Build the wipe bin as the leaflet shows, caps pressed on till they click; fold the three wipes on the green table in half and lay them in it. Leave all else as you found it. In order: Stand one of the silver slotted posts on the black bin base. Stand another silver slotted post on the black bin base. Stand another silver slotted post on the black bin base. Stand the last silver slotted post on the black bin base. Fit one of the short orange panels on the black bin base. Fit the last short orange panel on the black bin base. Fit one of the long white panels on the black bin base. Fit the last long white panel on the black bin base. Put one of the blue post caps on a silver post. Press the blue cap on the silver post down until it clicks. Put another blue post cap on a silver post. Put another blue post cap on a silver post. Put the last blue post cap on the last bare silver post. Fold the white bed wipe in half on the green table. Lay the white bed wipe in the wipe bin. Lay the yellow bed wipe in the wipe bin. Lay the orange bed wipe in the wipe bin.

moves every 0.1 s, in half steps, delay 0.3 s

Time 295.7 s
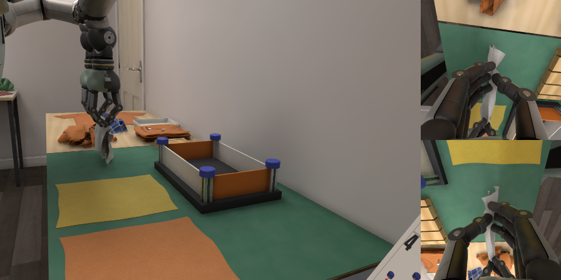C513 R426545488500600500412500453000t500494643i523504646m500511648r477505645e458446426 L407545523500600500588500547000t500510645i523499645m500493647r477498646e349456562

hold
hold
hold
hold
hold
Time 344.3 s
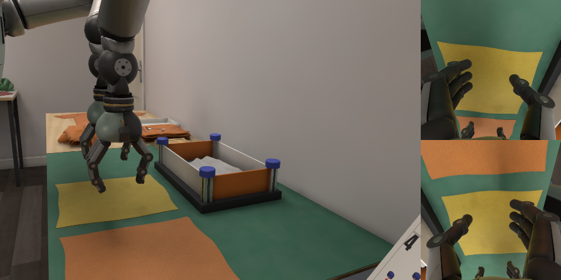C513 R455563414499600499409499458065t500458645i523540647m500541647r477541647e481458355 L435563457499600500591501542066t500542645i523459647m500459647r477459647e419454520

R497500500 L499500501
R497502500 L499504501
R497508500 L497508500
R497512500499500501500 L496512502499502501500
R496518499 L496518502
R496522499 L497522503
R497524500501502501500 L496524502
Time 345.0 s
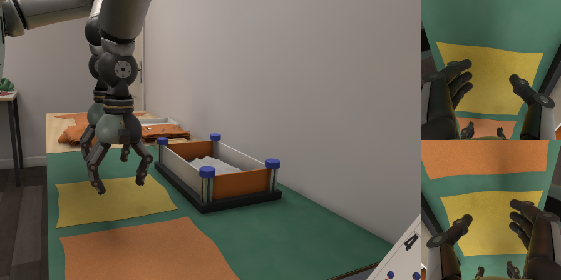C513 R455564414499600499409498458065t500458645i523540647m500541647r477541647e481459355 L435564457499600500591502542066t500542645i523459647m500459647r477459647e420455519

R497524500 L496526502500502500500
R496526499 L496528502
R493528499 L497526503
R494526500 L496524502
R497522500500502500500 L496522502
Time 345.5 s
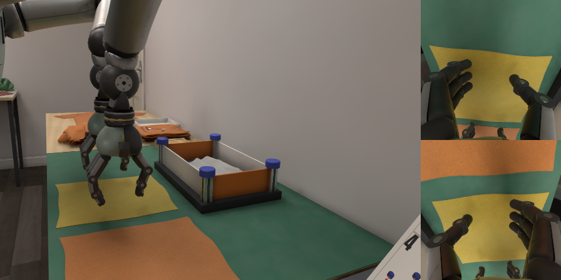C513 R454571414497600499409497459065t500458645i523540647m500541647r477541647e482464356 L435571458498600499591502541066t500542645i523459647m500459647r477459647e421459520

R497518500 L497518500e504510496
R497514500 L497514500e504506493
R499508501 L499508501500500500500
R499504501 L499504501
L499502501
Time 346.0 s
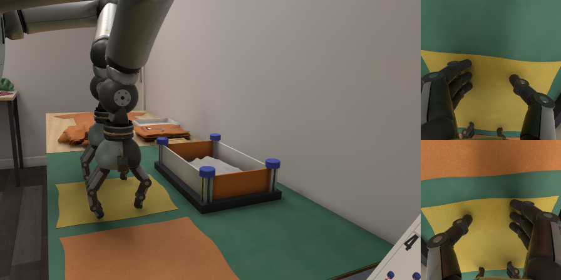C513 R454577414497600499409497460065t500458645i523540647m500541647r477541647e483469357 L434577458498600499591503541066t500542645i523459647m500459647r477459647e423464519

hold
hold
Lt500501500
hold
R497500500
R497502500t500499500 L497502500
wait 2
Rt500504500i500497500m500497500r500497500 L499502501t500497500i500503500m500503500r500503500
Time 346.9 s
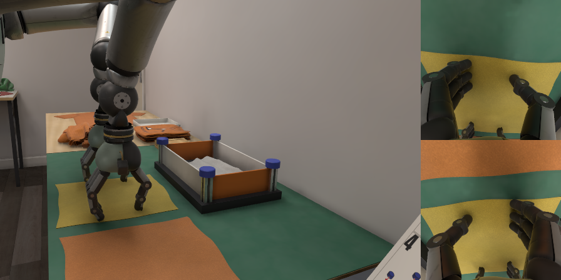C513 R454578414497600499409497460066t500458645i523540647m500541647r477541647e484470357 L434578458498600499591502541065t500542645i523459647m500459647r477459647e423465518

Rt500507500i500493500m500493500r500493500 Lt500493500i500507500m500507500r500507500
Rt500511500i500490500m500490500r500490500 Lt500490500i500510500m500510500r500510500
Rt500512500i500488500m500488500r500488500 Lt500488500i500512500m500512500r500512500
Rt500503500i500499500m500499500r500499500 Lt500498500i500501500m500501500r500501500
Rt500507499i500497499m500498499r500498499 Lt500494499i500503499m500501499r500501499
Rt500511498i500495499m500497499r500496499 Lt500490498i500504499m500503499r500503499
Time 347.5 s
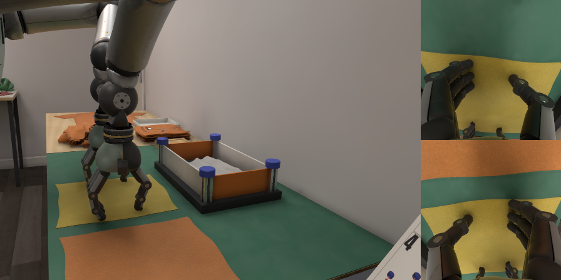C513 R454578414498600499409498460058t500459645i523537647m500535647r477536647e484470357 L435578458498600499591502541058t500540645i523463647m500465647r477465647e423465518

Rt500512498m500495499 Lt500488498i500505499m500505499r500505499
hold
Rt500508499i500495500m500496500r500497500 Lt500491499i500504500m500503500r500503500
Rt500506499i500494499m500496500r500496499 Lt500493499i500505500m500503500r500503500
Rt500505500i500494500m500496500r500496500 Lt500494499m500504500r500504500
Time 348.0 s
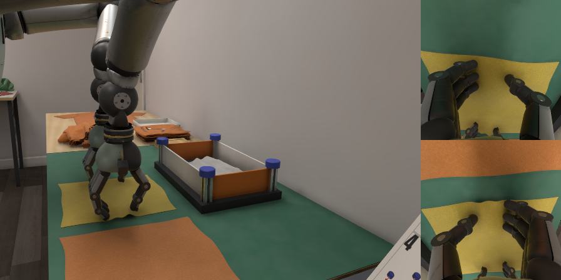C513 R454578414497600499409497460041t500469644i523530646m500528646r477528646e484470357 L435578458498600499591502541042t500532644i523470646m500472646r477472646e423465518

Rt500505500i500493500m500496500r500496500 Lt500494500i500505500m500504500r500504500
Ri500494500r500497500 Lt500495500i500505500m500504500r500504500
Rt500502500 Li500506500
Rm500499500r500498500 Lt500499500
Rt500499501
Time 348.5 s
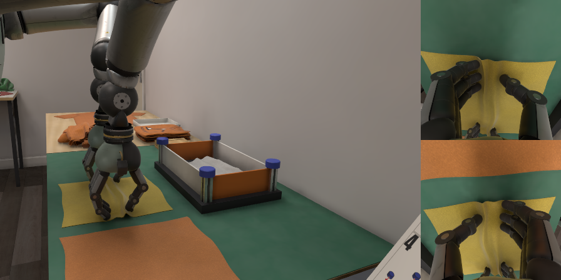C513 R454578414497600499409497460028t500477643i523527647m500522646r477523646e484470358 L434578458497600499591503541029t500523643i523473646m500477646r477477646e423465518

Rt500498501r500500501 Lt500502501
Rm500500501 Li500504499
Rt500498501i500497500 Lt500503501i500504500m500500501r500500501
hold
Ri500497500
hold
Rt500501500i500496499m500499499r500499499 Lt500500501i500503500m500501500r500501500
Rt500504499i500494499m500497499r500497499 Lt500497499i500505499m500503499r500503499
R501502501500500497500r500497499 L501502501500500497500t500496499i500506499
Rt500504499 Lt500496499m500503499r500503499
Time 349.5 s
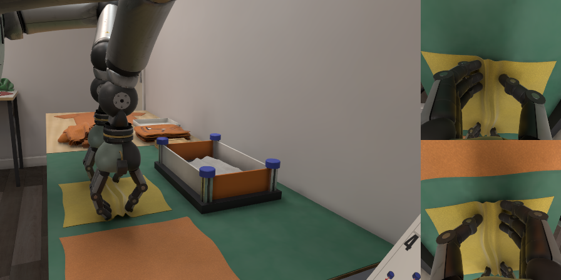C513 R454578414497600499409497460027t500477644i523525647m500521647r477522647e484470358 L434578458497600499591503541027t500523644i523475647m500479647r477479647e423465518

Rm500498500r500498500
Ri500495499m500498500r500498500 Lt500498500i500506499m500502500
Rt500502500 Lm500502500r500501500
Rm500498500r500498500 Li500506499r500502500
Rt500502500i500495500 Lt500498500i500506499m500502500
hold
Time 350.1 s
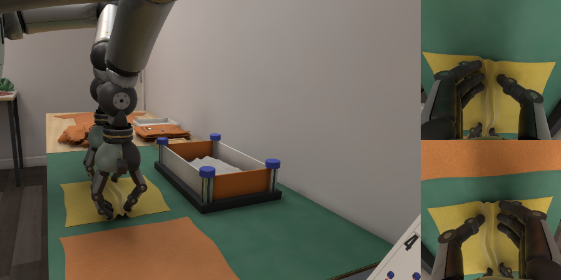C513 R454578414498600499408498460019t500481643i523522646m500518646r477518646e484470358 L434578458497600499591503541019t500519643i523477646m500482646r477482646e423465518

Rt500502500m500499500r500499500 Li500506499m500502500r500501500
Ri500495499m500498500r500498500 Lt500498500r500501500
Rt500502500 Lr500502500
Ri500494499 L499500501i500504500m500501500
Rt500502500m500498500r500499500 Lt500498500i500505500m500502500
Rr500499500 Lr500501500
Ri500495499r500498500 Lm500502500r500502500
Rt500502500i500495500m500499500 Lt500498500i500504499
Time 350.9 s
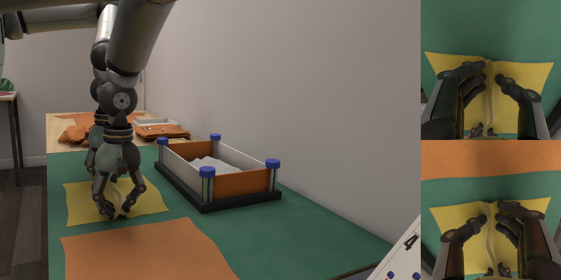C513 R454578414498600499408497460012t500485643i523519646m500514646r477514646e484470358 L434578458498600499591502541013t500516643i523482646m500485646r477485646e423465518

Rm500499500 Li500504499m500502500r500502500
Ri500494499m500498500r500499500 Li500505499
Rt500502500r500498500 Lt500498500m500502500r500502500
hold
Ri500495499m500498500 Li500503500
Ri500494499r500499500 Lt500498500i500503500m500502500r500501500
Rt500501500r500499500 Lr500501500
Rt500502500r500498500 Li500504500r500502500
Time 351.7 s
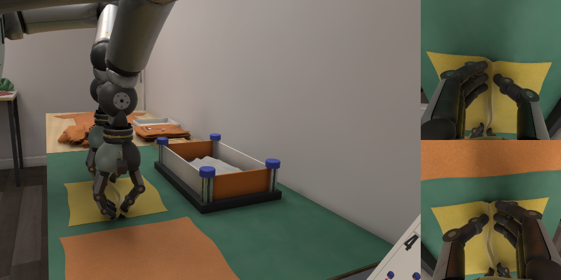C513 R454578414498600499408497460006t500488643i523516646m500512646r477511646e484470358 L434578458498600499591502541007t500513643i523486646m500489646r477489646e423465518

Rm500498500 Lt500498499m500502499
Ri500496500 Lt500498499i500504499
Rr500499500 Lr500501500
Rt500502499m500497499
Ri500496499r500499499 Lt500498500
Rt500502499
Rr500499500
Li500503500m500502500r500501500
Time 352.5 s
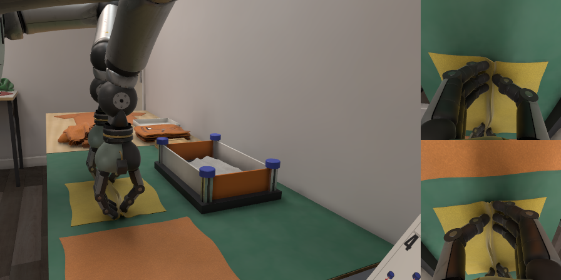C513 R454578414498600499408498460002t500489643i523512646m500509646r477508645e484470358 L434578458498600499591502541003t500511643i523488646m500490645r477491646e423465518

hold
hold
Lt500498499m500503499
Li500503499r500501500
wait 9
R499500501
R499498501 L499498501
R500496500 L499496501
R500492500 L497494500
R497488500t500502500 L497490500m500502500
R497486500 L497486500
R497484500 L497484500
R497480500i500499500m500498500r500499500 L497482500501500499500t500498500r500501500
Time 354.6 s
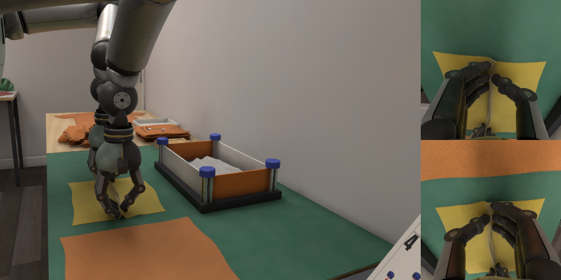C513 R454578414498600499409498460002t500490643i523509645m500509646r477508646e484469358 L434578458498600499591502541001t500510643i523491645m500491646r477492646e423464519

R497478500t500502499e497480497 L497480500
R499476501i500499500 L497478500i500501500
R499474501501498499500i500499500m500497499r500499500 L497474500t500497499m500503499
R499472501 L497472500r500501500
R499470499t500502499 L499470501i500501500
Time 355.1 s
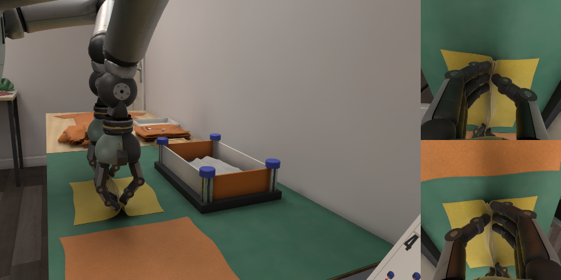C513 R454573414498600499409498460001t500490643i523508645m500509646r477507646e483466357 L434573458499600500591501541001t500510643i523491645m500491646r477493646e422461519

R499468499 L499468501
R499468501 L499468499i500501500
R499470501 L497470500t500497499
R499468501 L499470501
R499468501500498500500 L499468501501500499500m500504499
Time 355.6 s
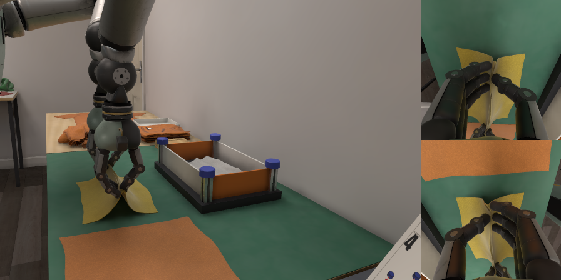C513 R454566414499600500409499459001t500490643i523507645m500509646r477507646e482461354 L434566458499600500591501541001t500510643i523492645m500491646r477493646e420456520

R500468500 L497468500i500501500
R499470499 L496470499e490476502
R499470501501500499500 L499470501500498500500r500501500e489476503
R497470500 L499470501e490480502
R497472500 L497472500t500496499
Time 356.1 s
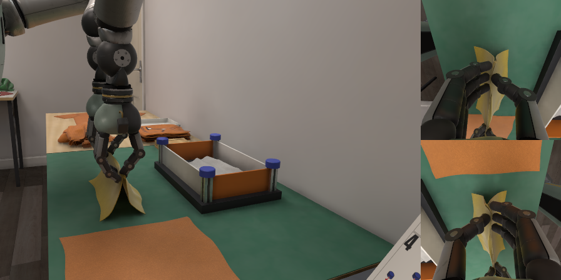C513 R455558414499600500409499458001t500490643i523507645m500509646r477507646e480456352 L434558458499600500591500541001t500510644i523493646m500491647r477493646e418451521

R499476501499498499500 L497476500
R500478500 L499480501r500501499
R500480500e493484496 L499480501500500497500i500501500
R497484500e494486497 L497482500m500505499r500502500
R497486500 L497486500r500502500
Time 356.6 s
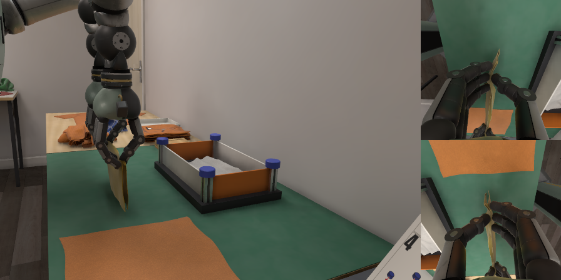C513 R455550414499600501409500458001t500490643i523507645m500509646r477507646e478451350 L434550458499600500591500542001t500509644i523493646m500491647r477494646e415445521

R497488500 L499488501
R499490501 L499492501t500495498i500501500m500505498
R499492501501500499500 L497494500
L497496500
L497496500r500502499
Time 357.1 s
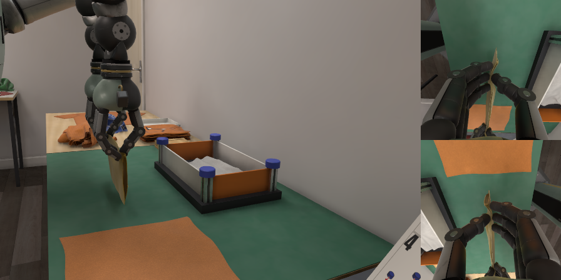C513 R455546414500600500410500457001t500490643i523507645m500509646r477507646e476448349 L435546458501600500591499542001t500510644i523494646m500491647r477494646e413443521

hold
hold
hold
hold
hold
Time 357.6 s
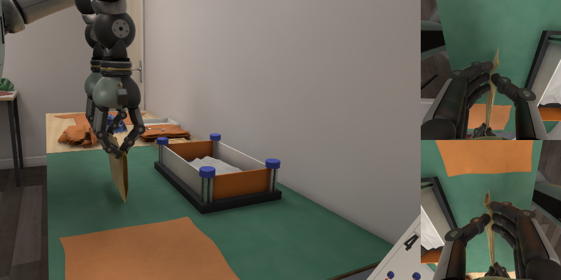C513 R455545414500600501410500457001t500490643i523507645m500509646r477507646e476448349 L435545458501600500591499542001t500510644i523495646m500491647r477495646e413442522

hold
R499496501 L499498501
R501494501 L502496504
R504492504 L506492505
R509490505 L507490507
R512488508 L512488508
R516484509 L515484511500498500500
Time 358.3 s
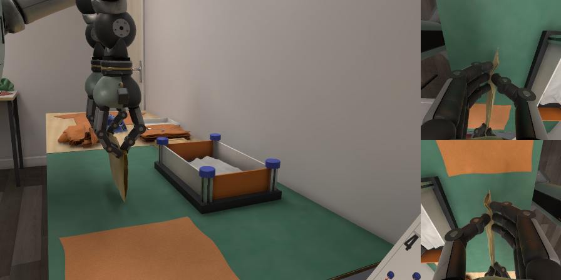C513 R455545414500600501410500457001t500490643i523507645m500509646r477507646e476448348 L435545458501600500591499542001t500510644i523495646m500491647r477495646e413442522

R520480513 L519480512
R525478514e492476509 L522478514
R529474516e486464512 L528474517
R532470518e488470511 L531472520
R534470520500498500500 L534470520500498500500
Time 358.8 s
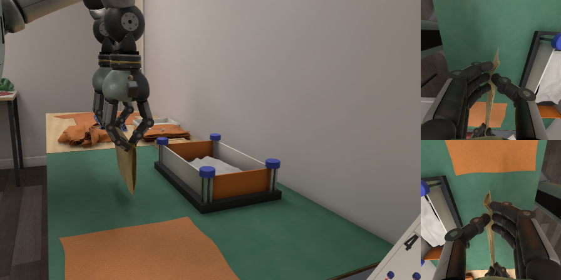C513 R460542417500600501410500457001t500490643i523507645m500509646r477507646e475446349 L439542460500600500591500542001t500510644i523495646m500491647r477495646e411441523

R536470519 L535470521
R539470522 L538470521
R539472522499500499500 L539472522
R539476522e494476527 L538476524e498488490
R542480522e489468530 L541480523500498500500e501490487
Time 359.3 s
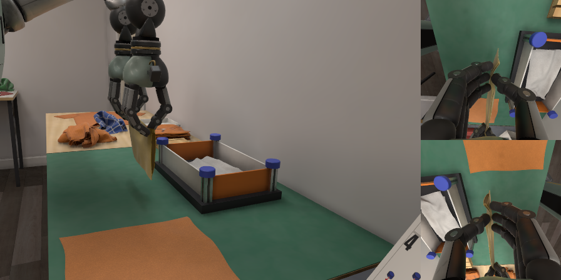C513 R469534422500600501410500457001t500490643i523507645m500509646r477507646e473440351 L449534465500600500590500543001t500510644i523495646m500491647r477495646e409437523

R544482523e494478530 L542482525
R544484523e502492531 L542486525
R545490525e505498534 L545490525
R546494523500500500500 L545494525
R545496525 L545496525
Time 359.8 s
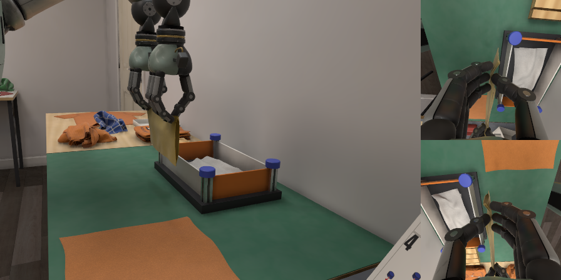C513 R481528428500600500410500457001t500490643i523507645m500509646r477507646e471434357 L460528472499600500590501544001t500510644i523495646m500491647r477495646e408435521

R545496525 L545498525
R544498523 L544498523
R544498523 L545498525
R546498523 L545498525
R546498523 L545498525
